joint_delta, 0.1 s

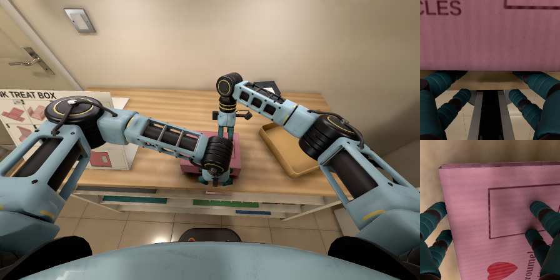R joints 71 15 -74 68 82 -102 -124, 483 -60 63, -29 2 -96, -95 7 29, 88, tips 19 -53 131, 19 52 131, -19 51 131, -19 -53 131. L joints 83 15 -103 117 -109 81 11, 324 -19 39, 12 -1 -99, -7 -100 0, 47, tips 18 31 131, 19 -32 131, -19 -31 131, -19 31 131. Torso joints 727. Base. Head 0 54. Camera 127 0 557, 58 0 -82, 0 -100 0

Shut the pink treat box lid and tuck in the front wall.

R499500500500501499500485t500504501i500500500m500500500r500504500 L504501506492507501489499t500500500i500501500m500499500r500500500 B500500500
